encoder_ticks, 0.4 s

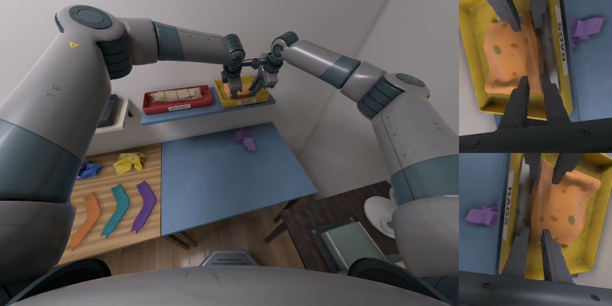R joints 87 26 -82 72 80 -67 -62, 842 -115 396, 41 28 -87, 85 22 48, 20. L joints 105 7 -113 72 82 -59 -7, 817 -23 399, 50 -5 -86, -85 -21 -48, 20. Torso joints 869. Base. Head 0 52. Camera 134 -2 807, 62 0 -79, 0 -100 0
3042,2347,1120,2862,2955,1291,1348,20,3238,2125,765,2870,2982,1372,1963,20,869,0,0,2048,2047,2636

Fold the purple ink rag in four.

3047,2340,1124,2848,2959,1286,1341,26,3239,2122,772,2851,2995,1365,1942,26,869,0,0,2048,2047,2635
